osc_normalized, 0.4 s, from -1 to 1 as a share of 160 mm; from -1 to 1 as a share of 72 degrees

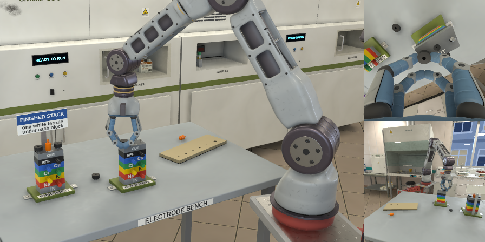R 708 -349 152, 1 1 -100, -98 20 -1, 17, tips 17 -16 146, 18 16 146, -18 5 142, -18 -5 142. Base. Camera 900 1036 699, -24 -91 -32, -97 25 3

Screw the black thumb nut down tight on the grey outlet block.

[0.005, 0.000, 0.000, 0.000, 0.001, -0.008, 0.67, 0.001, -0.092, 0.026, 0.006, 0.123, 0.038, 0.000, 0.095, 0.040, 0.000, -0.092, 0.041, 0.000, 0.000, 0.000]
